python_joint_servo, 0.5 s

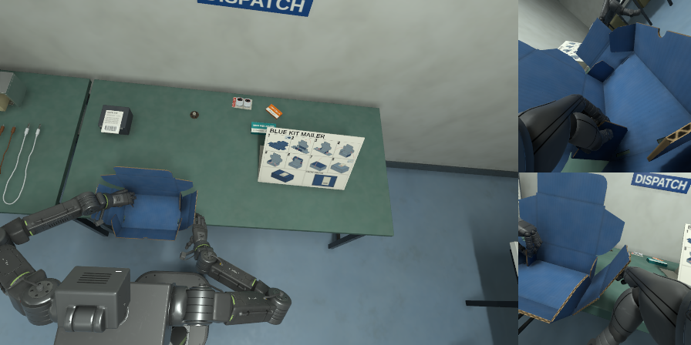R joints -5 59 -48 138 -17 -47 99, 348 -123 860, 23 50 -84, 97 -11 20, 81, tips 13 -29 91, 17 108 91, 3 108 93, -11 108 90, -25 102 73. L joints 53 58 -82 112 64 -33 -20, 458 142 848, 23 -1 -97, -32 95 -8, 0, tips 13 -37 103, 18 -48 107, 4 -47 106, -10 -47 101, -17 -29 85. Torso joints 749. Base. Camera 96 -260 2227, 36 -10 -93, 3 -99 12
right.servo_j([-0.090, 1.024, -0.833, 2.408, -0.290, -0.829, 1.724])
right.gripper.move(0.081)
right.move_thumb(0.013, -0.029, 0.091)
right.move_index(0.017, 0.108, 0.091)
right.move_middle(0.003, 0.108, 0.093)
right.move_ring(-0.011, 0.108, 0.090)
right.move_little(-0.025, 0.102, 0.073)
left.servo_j([0.926, 1.009, -1.431, 1.946, 1.126, -0.570, -0.357])
left.gripper.move(0.000)
left.move_thumb(0.013, -0.037, 0.103)
left.move_index(0.018, -0.048, 0.107)
left.move_middle(0.004, -0.047, 0.106)
left.move_ring(-0.010, -0.047, 0.101)
left.move_little(-0.017, -0.029, 0.085)
torso.move(0.749)
base.move(0.000, 0.000, 0.000)

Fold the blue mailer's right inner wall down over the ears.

right.servo_j([-0.109, 0.702, -0.931, 2.347, -0.594, -1.030, 1.655])
right.move_thumb(0.013, -0.027, 0.093)
right.move_index(0.018, 0.107, 0.093)
right.move_ring(-0.011, 0.108, 0.091)
right.move_little(-0.025, 0.103, 0.073)
left.servo_j([0.934, 0.984, -1.449, 1.905, 1.189, -0.580, -0.408])
left.move_thumb(0.015, -0.051, 0.096)
left.move_index(0.017, -0.034, 0.101)
left.move_middle(0.004, -0.040, 0.103)
left.move_little(-0.023, -0.041, 0.092)
torso.move(0.747)
